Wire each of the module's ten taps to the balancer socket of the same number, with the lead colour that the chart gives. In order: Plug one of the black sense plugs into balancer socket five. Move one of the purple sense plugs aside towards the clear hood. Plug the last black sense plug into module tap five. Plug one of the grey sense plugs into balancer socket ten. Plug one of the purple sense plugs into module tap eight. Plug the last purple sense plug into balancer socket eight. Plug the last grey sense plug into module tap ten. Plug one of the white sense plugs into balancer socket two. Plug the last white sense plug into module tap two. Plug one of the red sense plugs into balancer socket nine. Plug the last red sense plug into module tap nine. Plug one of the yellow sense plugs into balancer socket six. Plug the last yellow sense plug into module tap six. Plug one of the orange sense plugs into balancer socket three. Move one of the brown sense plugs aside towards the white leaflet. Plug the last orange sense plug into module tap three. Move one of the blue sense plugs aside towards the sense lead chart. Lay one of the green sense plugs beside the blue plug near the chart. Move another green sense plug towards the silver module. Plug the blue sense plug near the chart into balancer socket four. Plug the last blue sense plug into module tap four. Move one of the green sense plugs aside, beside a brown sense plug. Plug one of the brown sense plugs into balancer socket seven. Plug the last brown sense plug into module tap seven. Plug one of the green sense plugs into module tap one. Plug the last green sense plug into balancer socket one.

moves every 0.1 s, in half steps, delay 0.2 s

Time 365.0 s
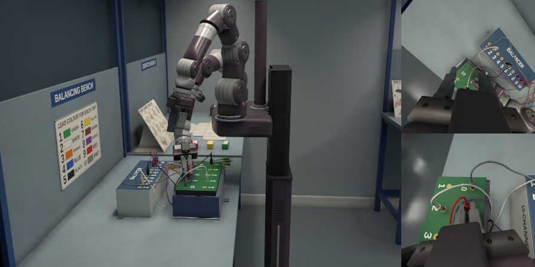C513 R485635647513568428401503484010e498538719 L474587622477597488453500588050e520486671

R507506507
R509506507
R509506505
R511506505
R510506503
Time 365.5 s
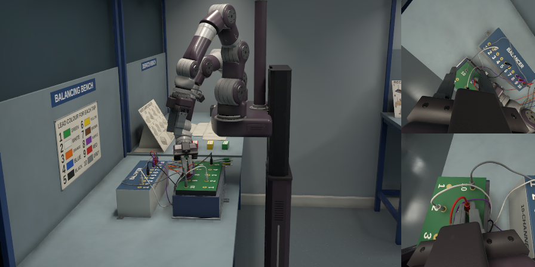C513 R485635647512568428401502485010e499537719 L474587622477597488453500588050e520486671

R512506501
R512508499
hold
R512506497
R509506493
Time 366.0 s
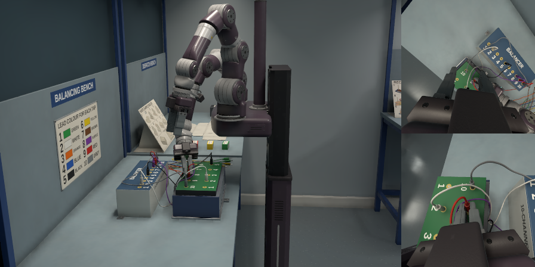C513 R485635646512569428401501485010e499537719 L473587622477597488453500588050e520486671

hold
R505506495500500498500
R504504498500502498500
R502504500
R500504502
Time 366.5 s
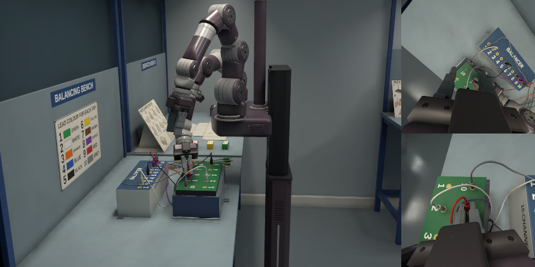C513 R485635646512569429401502485010e499537718 L473587622477597488453500588050e519486671

R500504504498502500500
R499504506
hold
hold
R499506506502500500500
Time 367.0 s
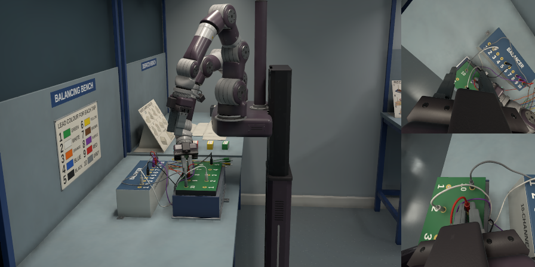C513 R485635646511568428401502486010e499537719 L474587622477597488453500588050e520486671

hold
R495506507
hold
hold
R493506509
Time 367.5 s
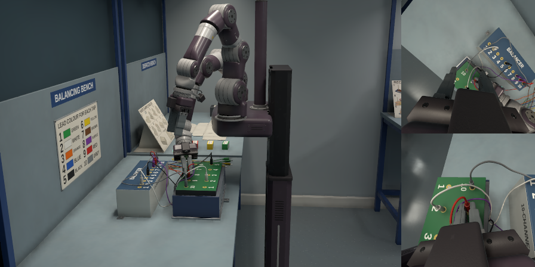C513 R485635646512568428401503486010e499538719 L474587622477597488453500588050e520486671

R491506509
R489506511
R491506511
R498498502500500500500
hold
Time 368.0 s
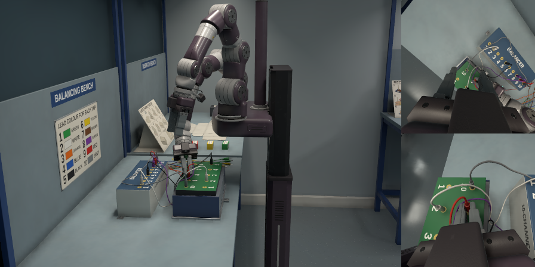C513 R485635647513567427401504485010e498538719 L474587622477597488453500588050e520486671

hold
hold
hold
R498494504
R497488504
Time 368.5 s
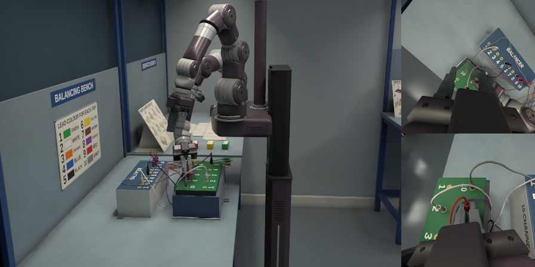C513 R485635646514567427401504485010e498538719 L474587622477597488453500588050e520486671

R498484502
R500486502
R502490500
hold
R502498502
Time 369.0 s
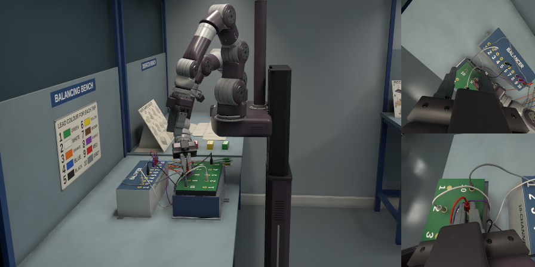C513 R484633647513567427401504486010e498536720 L473587622477597488453500588050e520486671

hold
hold
R502506502502500502500
R502512502502500504500
R502510500502500504500
hold
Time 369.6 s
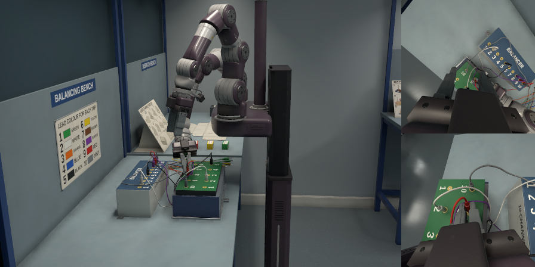C513 R484632647513567427401504485010e498535719 L474587622477597488453500588050e520486671

R502500502
hold
hold
R500500502
R500504502
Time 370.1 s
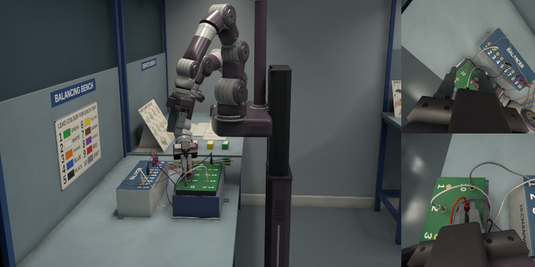C513 R485635647512569429401502485010e499536719 L474587622477597488453500588050e520486671

R502506502
hold
R500506502
hold
hold
R498506504
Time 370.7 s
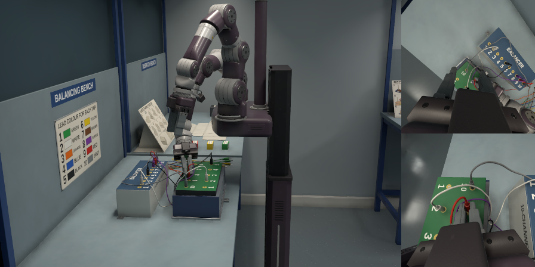C513 R485635646512569428401502485010e499537719 L474587622477597488453500588050e520486671

hold
R500506502
hold
R496506502
R498504504
hold
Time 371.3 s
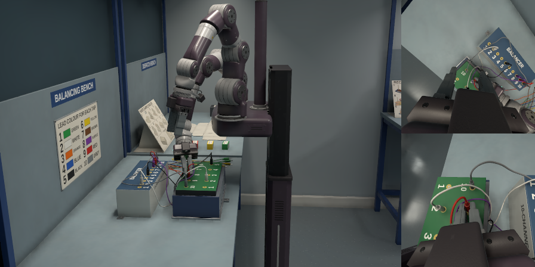C513 R485635646512568428401502485010e499537719 L474587622477597488453500588050e520486671

R500506504502500502500
R500506504502498500500
R498506504
hold
hold
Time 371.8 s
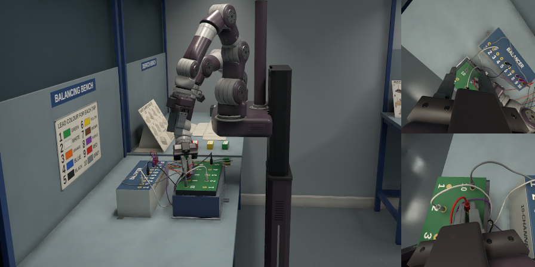C513 R485635646513568428401502485010e499537719 L474587622477597488453500588050e520486671

R499504506
hold
R501506508
R503506506
R503506506502500502500
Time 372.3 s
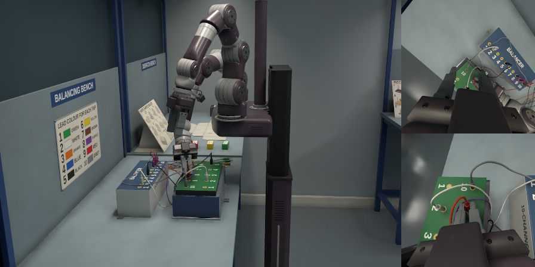C513 R485635646513568428401503484010e498537719 L474587622477597488453500588050e520486671

hold
R505506505
R504506502
hold
hold
R502506500
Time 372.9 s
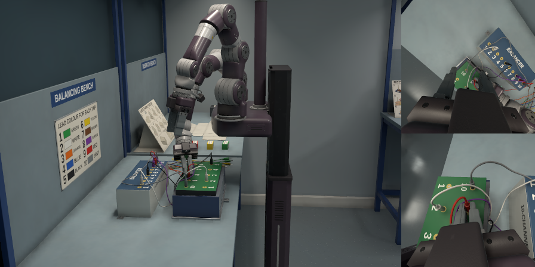C513 R485635646513569428401502484010e499537719 L474587622477597488453500588050e520486671

R502506498
R500506498
R498506498
hold
R496506500
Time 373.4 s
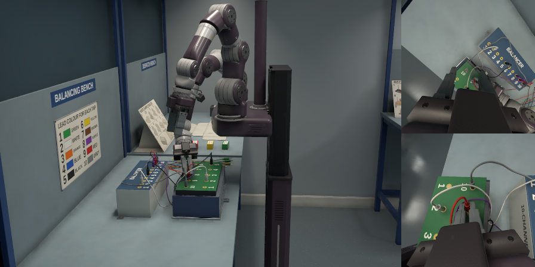C513 R485635646513569429401502484010e499537718 L474587622477597488453500588050e519486671

R496504500
R494504501
R494504503
R495504505
hold
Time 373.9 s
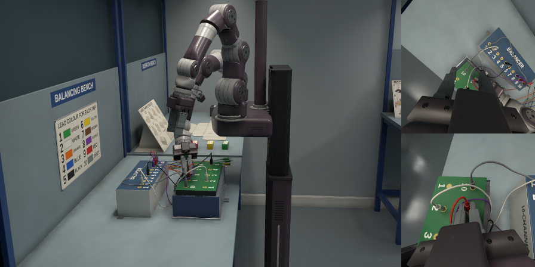C513 R485635646514569429401503484010e498537719 L474587622477597488453500588050e520486671

R495504507
R497504508
hold
R499504510
R501506510
